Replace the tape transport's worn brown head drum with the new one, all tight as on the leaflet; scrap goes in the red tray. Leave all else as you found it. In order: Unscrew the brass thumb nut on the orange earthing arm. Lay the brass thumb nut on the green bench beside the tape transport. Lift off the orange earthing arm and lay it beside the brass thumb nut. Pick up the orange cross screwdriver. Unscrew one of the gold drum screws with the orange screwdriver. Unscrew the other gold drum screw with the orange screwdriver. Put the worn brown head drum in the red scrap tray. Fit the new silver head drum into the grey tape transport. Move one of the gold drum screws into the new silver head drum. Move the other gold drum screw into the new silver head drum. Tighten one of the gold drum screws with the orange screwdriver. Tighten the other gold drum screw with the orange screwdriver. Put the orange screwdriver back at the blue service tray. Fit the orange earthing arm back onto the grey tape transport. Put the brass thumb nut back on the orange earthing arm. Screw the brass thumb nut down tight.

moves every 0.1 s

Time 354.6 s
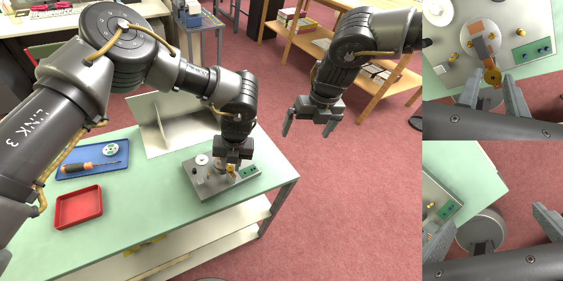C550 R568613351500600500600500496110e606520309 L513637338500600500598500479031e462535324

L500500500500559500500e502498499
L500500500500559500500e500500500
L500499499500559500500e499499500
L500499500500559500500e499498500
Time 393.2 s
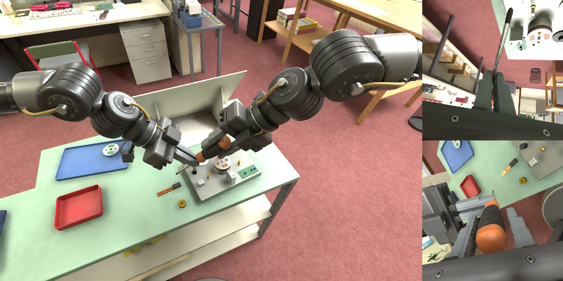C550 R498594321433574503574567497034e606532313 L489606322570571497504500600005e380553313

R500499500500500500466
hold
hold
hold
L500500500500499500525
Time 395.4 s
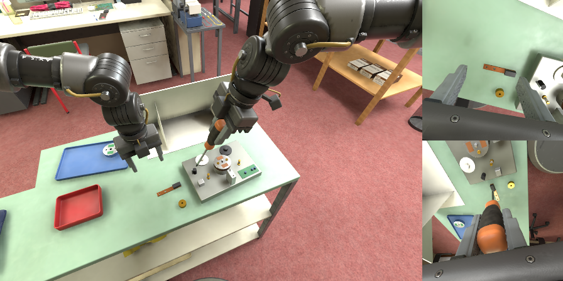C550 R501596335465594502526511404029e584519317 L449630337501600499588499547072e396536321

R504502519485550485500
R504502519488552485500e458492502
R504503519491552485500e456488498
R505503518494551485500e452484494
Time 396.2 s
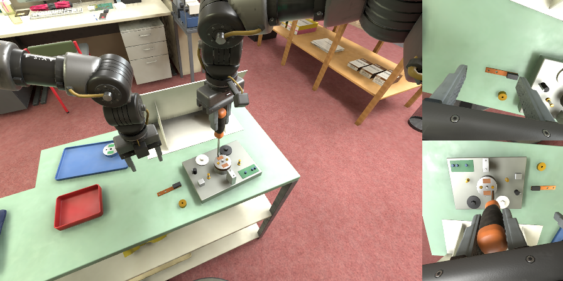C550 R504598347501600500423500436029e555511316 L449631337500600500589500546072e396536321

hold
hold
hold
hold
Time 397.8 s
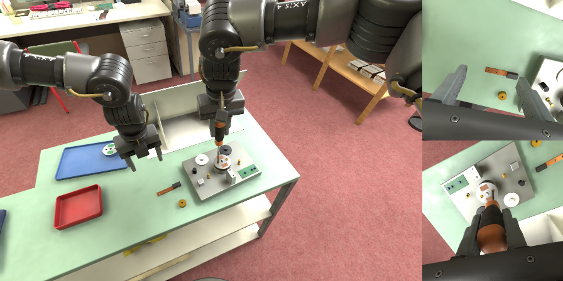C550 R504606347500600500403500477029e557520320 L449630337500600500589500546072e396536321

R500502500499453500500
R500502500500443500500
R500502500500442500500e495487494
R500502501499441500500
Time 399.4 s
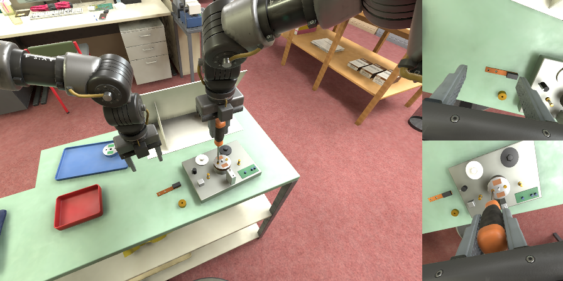C550 R504607347501600500588500547029e549507313 L449631337500600500589500546072e396536321

R499502499500441501500e502502501
R500502499500441501500e502501501
R500502499500442501500e503502502
R500502500499441501500e503502502
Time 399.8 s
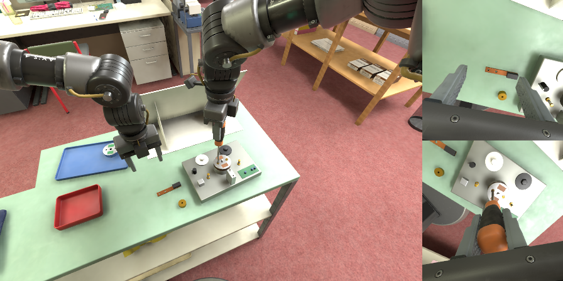C550 R504607347501600500520499598029e550507313 L449631337500600500589500546072e396536321

R500502500499441501500e501501500
R500502499500442501500e501501500
R500501499500448501500
R500497500500478501500
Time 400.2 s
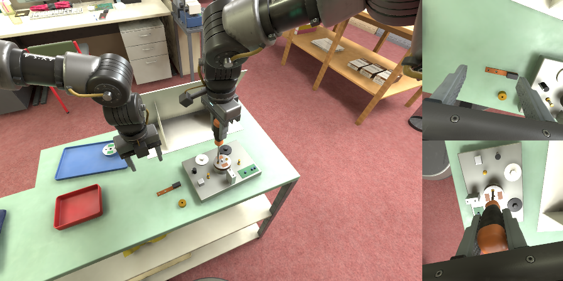C550 R504606347500600500440500580029e549505312 L449630337500600500589500546072e396536321

R499493500500513500500
R499493500500538500500
R500497500500552500500
R500499500500558500500
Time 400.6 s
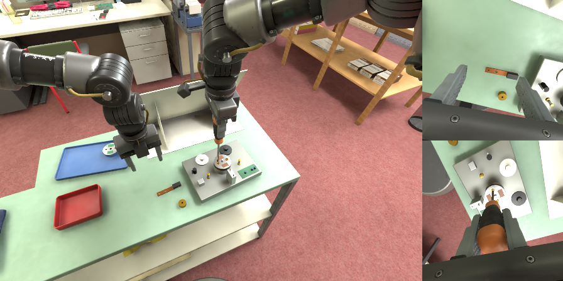C550 R504604347500600500483500598029e552507314 L449630337500600500589500546072e396536321

R500500501500559500500
R500500501500559500500
R500500500500558500500
R500499500500559500500e504510505
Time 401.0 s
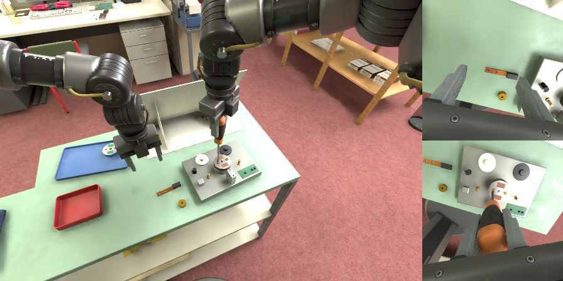C550 R503604347500600500567500575029e555514317 L449630337500600500589500546072e396536321

R501499500500559500500
R501500500500560500500e503507503
R501501500500559500500e501502501
R500500500500559500500e499499500
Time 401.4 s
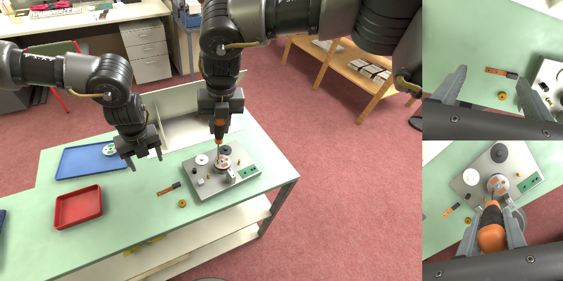C550 R504604347500600500600500494029e556516318 L449631337500600500589500546072e396536321

R500499500500558500500
R501499499500559500500e499500500
R501500500500559500500e499498499
R500500499500560500500e499499500
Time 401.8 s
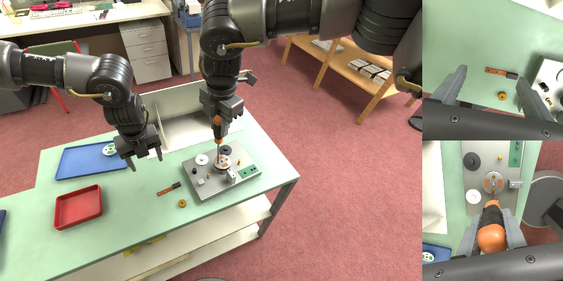C550 R504604347500600500559500419029e556516318 L449631337500600500589500546072e396536321

R500499499500560500500e500499500
R501499499500559500500e500499500
R501500499500558500500e500499499
R500501499500559500500e500501500
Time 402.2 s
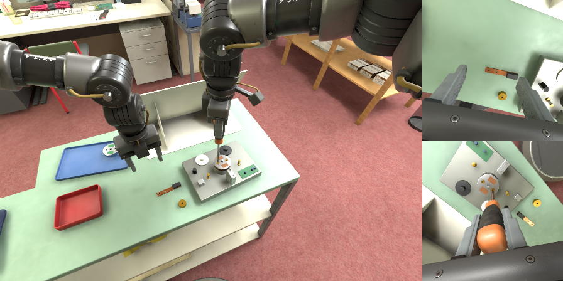C550 R504604347500600500472500404029e556516318 L449631337500600500589500546072e396536321

R500502499500556500500e500502501
R500505499500546500500
R500507499500532500500
R500505500500516501500
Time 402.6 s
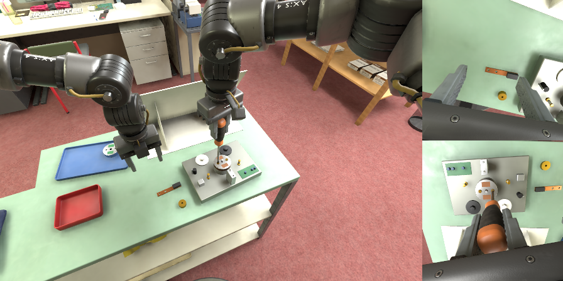C550 R504607346501600500417501444029e556519319 L449631337500600500589500546072e396536321

R500502500
hold
hold
R500502501499475500500e497493497
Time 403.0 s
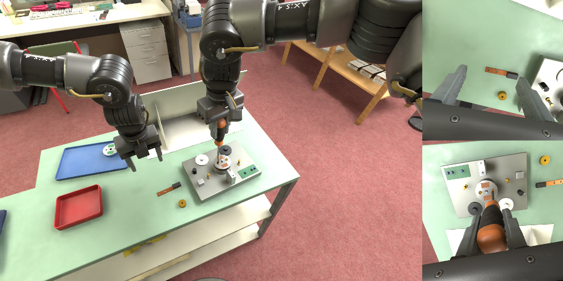C550 R504607347500600500415500447029e557520320 L449631337500600500589500546072e396536321

R500502501499450500500
R500502500500441500500
R499502500500440500500e494487494
R499502500500441500500
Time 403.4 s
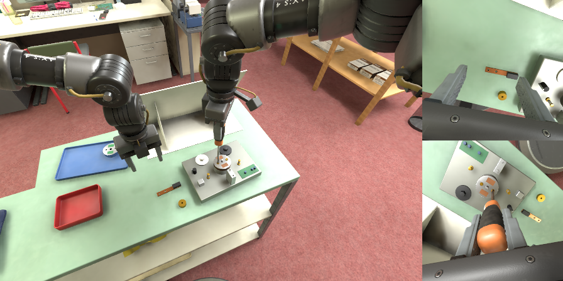C550 R504606347500600500480500402029e554514317 L449631337500600500589500546072e396536321

R499502500500441500500
R499502500500440500500e492487493
R499502500500440500500
R499502500500440500500
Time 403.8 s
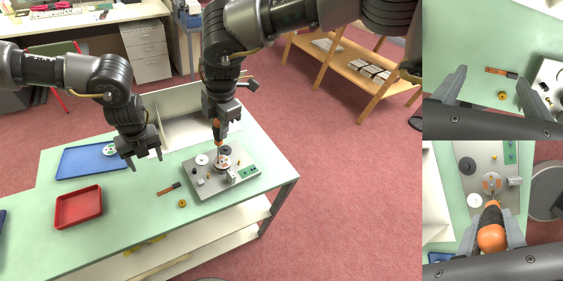C550 R504606347501600500563500423029e551508314 L449631337500600500589500546072e396536321

R499502501500440500500e496494496
R499502500500440500500e499499499
R499502500500440501500e500500500
R500502500499440501500e501500500
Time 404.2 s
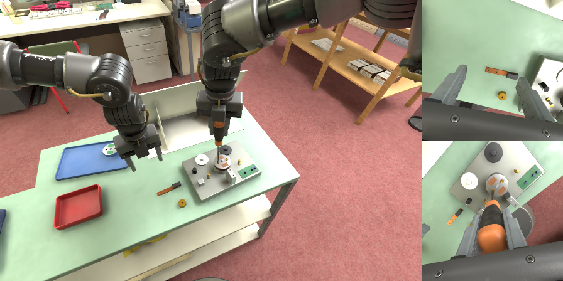C550 R504606347501600500600499501029e549506313 L449630337500600500589500546072e396536321

R499502500500440501500e502502502
R499502499500441501500e502502502
R499502500500440501500e501501501
R500502500499440501500e502501501
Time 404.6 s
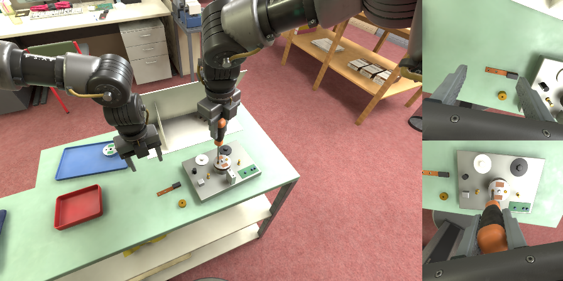C550 R504606347501600500562499579029e549506313 L449631337500600500589500546072e396536321

R500502499500441501500e503501501
R500502499500441501500e502501501
R500502499500440500500e501501501
R500502500499440500500e502502501
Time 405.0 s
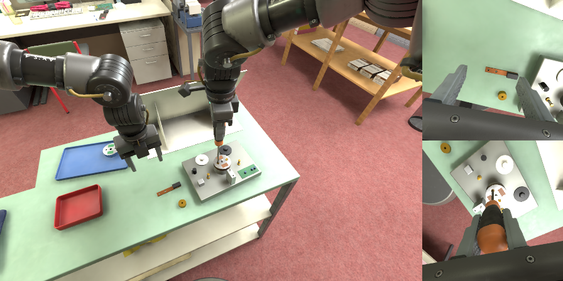C550 R504606347501600501478500598029e549506313 L449631337500600500589500546072e396536321

R500501500499446501500
R500497500500478501500
R499493499500512500500
R499492500500538500500
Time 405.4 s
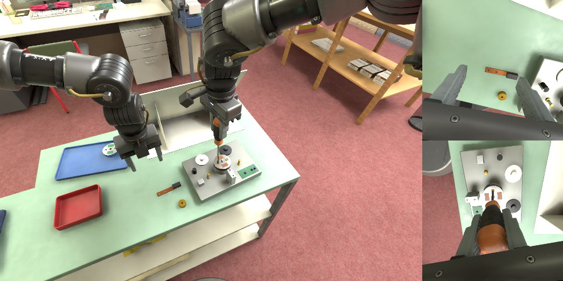C550 R503605346500600500447500585029e550505312 L449631337500600500589500546072e396536321

R500497501500552501500
R501500501500557500500
R501500501500558500500
R500500500500559500500
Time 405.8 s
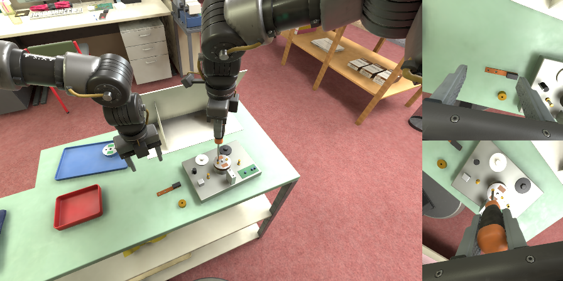C550 R504604347500600500528500596029e553511315 L449631337500600500589500546072e396536321

R499500500500558500500
R500500500500559500500e503509504
R501500500500559500500
R501499500500559500500e502507503
